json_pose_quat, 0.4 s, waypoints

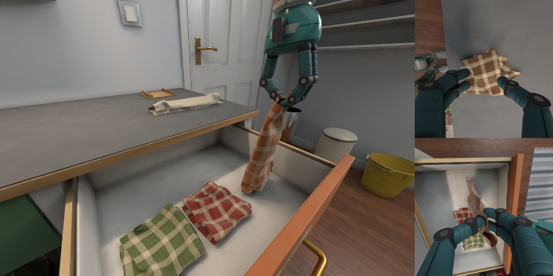R 311 -361 266, -15 0 -99, -99 0 15, 0, tips 0 -5 142, 12 7 145, -12 6 144. L 583 253 283, 1 0 -100, 100 3 1, 44, tips 0 31 146, 12 -30 147, -12 -30 147. Base. Head -38 28. Camera 171 -56 341, 69 -54 -47, -62 -79 0
{"right": {"position": [0.311, -0.361, 0.266], "rotation": [0.051, 0.704, -0.706, -0.053], "gripper": 0.000, "thumb": [0.000, -0.005, 0.142], "index": [0.012, 0.007, 0.145], "middle": [-0.012, 0.006, 0.144]}, "left": {"position": [0.583, 0.253, 0.283], "rotation": [0.001, 0.698, 0.716, 0.003], "gripper": 0.044, "thumb": [0.000, 0.031, 0.146], "index": [0.012, -0.030, 0.147], "middle": [-0.012, -0.030, 0.147]}, "base": [0.000, 0.000, 0.000], "head": [-0.664, 0.490]}

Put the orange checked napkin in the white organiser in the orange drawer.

{"right": {"position": [0.297, -0.360, 0.254], "rotation": [0.056, 0.704, -0.706, -0.057], "thumb": [0.000, 0.010, 0.133], "index": [0.012, -0.008, 0.138], "middle": [-0.012, -0.007, 0.138]}, "left": {"rotation": [0.001, 0.699, 0.715, 0.003]}}
